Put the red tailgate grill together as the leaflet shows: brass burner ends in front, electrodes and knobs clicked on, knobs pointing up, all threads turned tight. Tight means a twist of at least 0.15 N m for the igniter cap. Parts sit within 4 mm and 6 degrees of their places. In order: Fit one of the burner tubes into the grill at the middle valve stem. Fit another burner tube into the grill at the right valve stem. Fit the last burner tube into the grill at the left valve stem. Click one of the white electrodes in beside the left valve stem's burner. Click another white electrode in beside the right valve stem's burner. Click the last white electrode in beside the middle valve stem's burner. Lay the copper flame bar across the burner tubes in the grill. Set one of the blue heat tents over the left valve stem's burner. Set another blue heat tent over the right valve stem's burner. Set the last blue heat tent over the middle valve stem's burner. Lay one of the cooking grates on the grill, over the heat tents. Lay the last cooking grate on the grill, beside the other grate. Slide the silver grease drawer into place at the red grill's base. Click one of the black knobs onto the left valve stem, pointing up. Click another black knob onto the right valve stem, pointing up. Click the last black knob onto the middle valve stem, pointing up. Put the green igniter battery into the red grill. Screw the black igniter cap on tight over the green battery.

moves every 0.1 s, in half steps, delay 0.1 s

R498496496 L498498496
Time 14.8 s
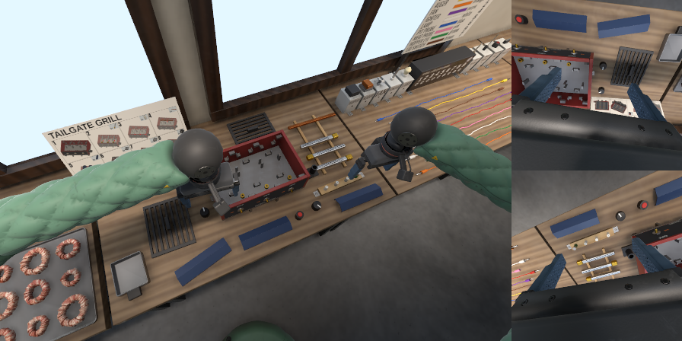C562 R595663336500600500404500473110e692627258 L481652310500600500404500473110e370612251

R498494496 L498494496
R499486499e493488510 L500488497e506496508
R499476499e493478510 L499478499e506486508
R498468496e493468510 L497468497e506476508
R498462496e495462509 L498462496e505470507
R498452496e493456510 L498452496e506464508
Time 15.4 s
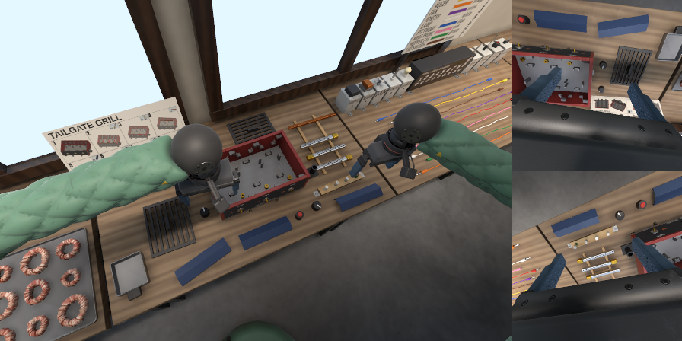C562 R595659336500600500404500473110e692623258 L481648310500600500404500473110e370608251

R498444496e493452510 L498444496e507460507
R497444497e492454512 L500446497e507460507
R497452497e492458512 L500454497e506466508
R499456499e493458510 L497458497e506466508
R500454497e493456510 L497456497e506464508
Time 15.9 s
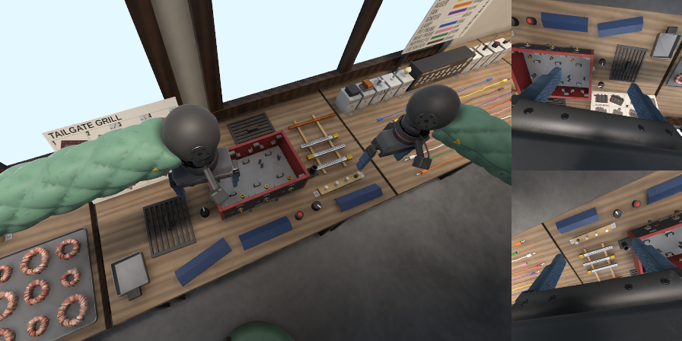C562 R595647336500600500404500473110e692612258 L481636310500600500404500473110e370597251

R498452496e493454510 L498454496e506462508
R498452496e493454510 L498452496e506462508
R498454496e493454510 L498454496e506462508
R498456496e493454510 L497456497e506464508
R497452497e493452510 L499452499e506462508
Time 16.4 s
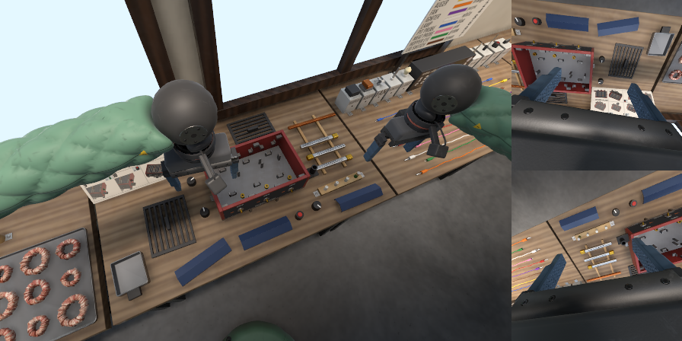C562 R595635336500600500404500473110e692601258 L481624310500600500404500473110e370586251

R497454497e493454510 L500456497e506464508
R498452496e493456510 L498454496e506464508
R498452496e493456510 L498454496e506464508
R498454496e493454510 L498454496e506462508
R497452497e492452512 L498452496e506462508
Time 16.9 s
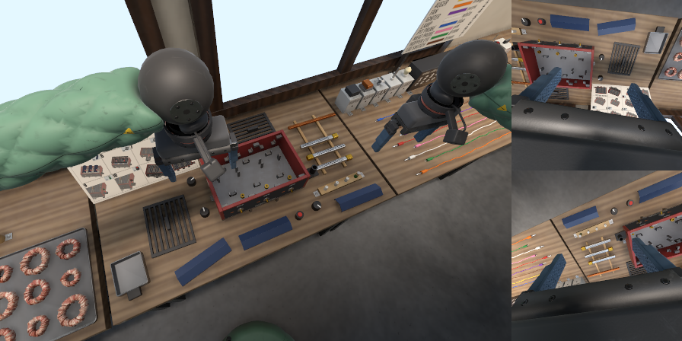C562 R595624336500600500404500473110e692589258 L481613310500600500404500473110e370574251

R497454497e492454512 L497454497e506464508
R498456496e493456510 L497458497e506466508
R498456496e493458510 L498458496e506466508
R500456497e493458510 L498456496e507466510
R498454496e492456512 L498454496e507464510
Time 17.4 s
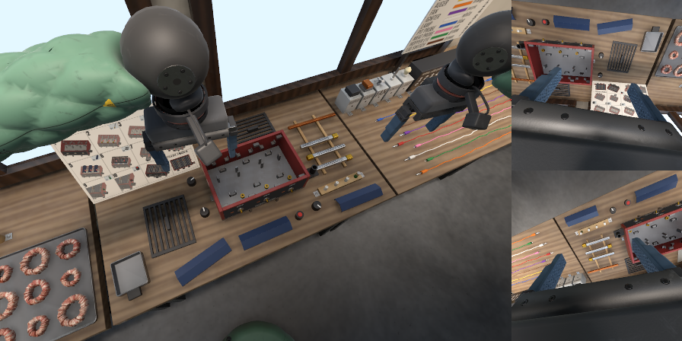C562 R595613336500600500404500473110e692578258 L481602310500600500404500473110e370563251

R498452496e492454512 L498454496e507462510
R497450497e492450512 L498452496e507460510
R497458497e493452510 L497458497e506462508
R498466496e493456510 L497466497e506468508
R498474496e493470510 L498476496e507480510
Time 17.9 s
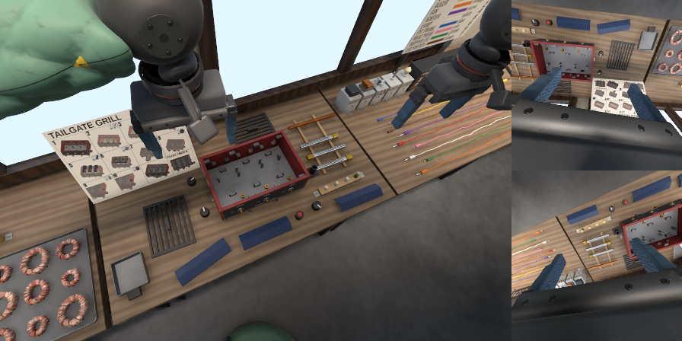C562 R595602337500600500404500473110e692566258 L481591310500600500404500473110e370551251

Re491482513 L500484497
hold
hold
L498496496
hold
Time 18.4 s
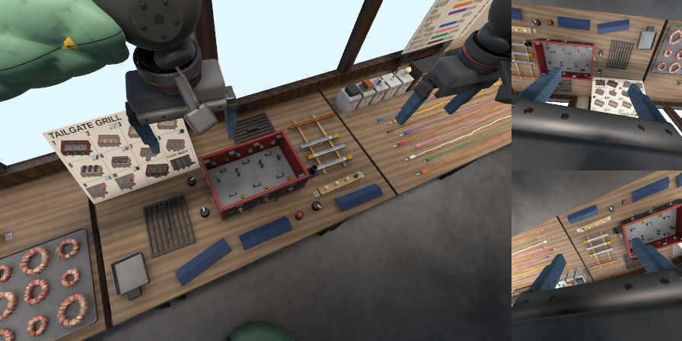C562 R595599337500600500404500473110e692562258 L481588310500600500404500473110e370548251

hold
B500498501
R498494496 B502494502
B504487504
B507479507
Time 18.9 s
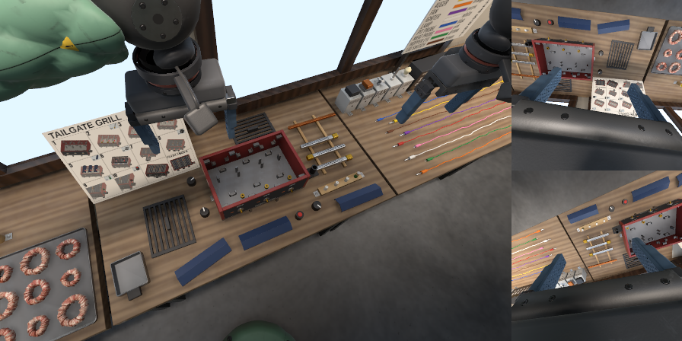C562 R595598337500600500404500473110e693562259 L481587310500600500404500473110e371548251

B509472510
B510467511
B512462512
L500496494 B514457514
B515454515
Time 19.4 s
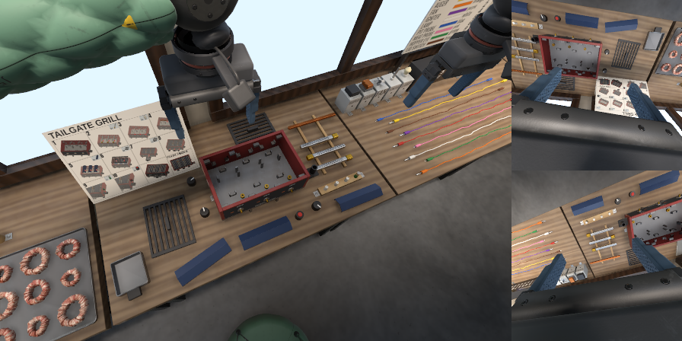C562 R603599350500600500405500469110e703563273 L491588319500600500405500469110e381548255

B515452516
B516451516
B516452516
B515454515
B514456515
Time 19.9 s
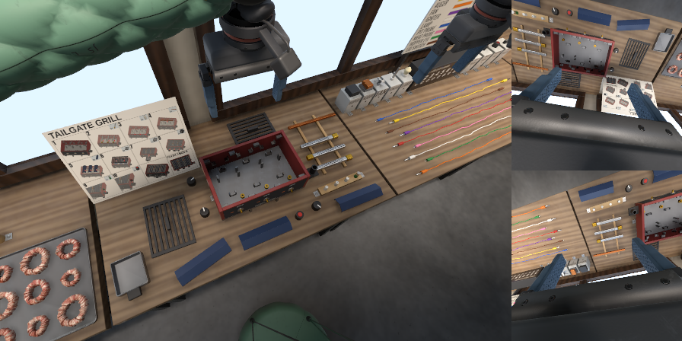C562 R614599369500600500407500464110e717562298 L503588331500600500407500464110e397548261

B513459514
B511465512
B509471509
B507477507
B505483506
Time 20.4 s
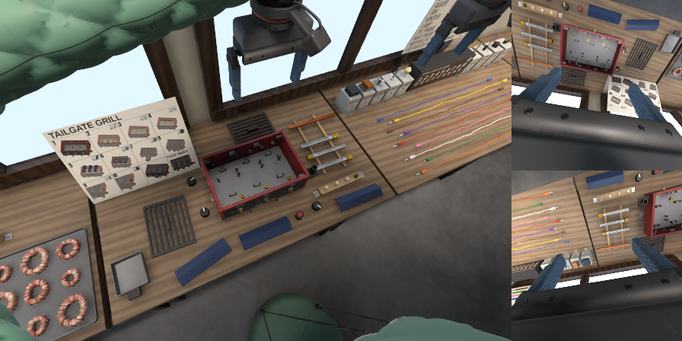C562 R621599384500600500408500460110e727562319 L512588341500600500408500460110e409548266

B503491503
hold
hold
hold
hold
